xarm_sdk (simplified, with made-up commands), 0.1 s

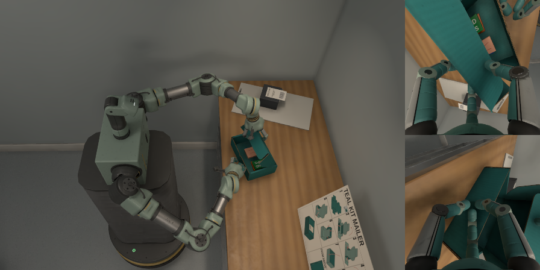R 540 52 901, 25 78 -57, 62 32 71, 11, tips 0 -14 146, 12 7 147, -11 6 146. L 635 136 1036, 26 -1 -97, -93 -26 -24, 54, tips 0 34 147, 29 -20 146, -29 -19 146. Base. Camera 344 -770 2356, 1 57 -82, 100 -2 0
right.set_servo_cartesian([539.7, 51.8, 901.0, 128.9, -23.9, 144.1])
right.set_gripper_position(64)
right.move_thumb(0.0, -13.7, 146.3)
right.move_index(12.0, 7.0, 146.6)
right.move_middle(-11.1, 5.7, 146.5)
left.set_servo_cartesian([635.1, 135.6, 1036.1, -165.8, -4.2, -75.5])
left.set_gripper_position(323)
left.move_thumb(0.0, 34.5, 146.5)
left.move_index(29.3, -19.8, 146.4)
left.move_middle(-29.4, -19.1, 146.5)
base.move(0.0, 0.0, 0.0)

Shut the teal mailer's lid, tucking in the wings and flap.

right.set_servo_cartesian([543.8, 54.2, 900.7, 128.9, -23.9, 144.1])
right.set_gripper_position(71)
right.move_thumb(0.0, -13.6, 146.3)
right.move_index(11.9, 6.6, 146.1)
right.move_middle(-11.3, 6.3, 146.2)
left.set_servo_cartesian([629.1, 133.3, 1031.9, -160.9, -3.9, -75.3])
left.set_gripper_position(315)
left.move_thumb(0.0, 33.4, 146.4)
left.move_index(30.0, -17.8, 146.6)
left.move_middle(-30.2, -17.7, 146.9)
base.move(0.0, -0.1, 0.0)
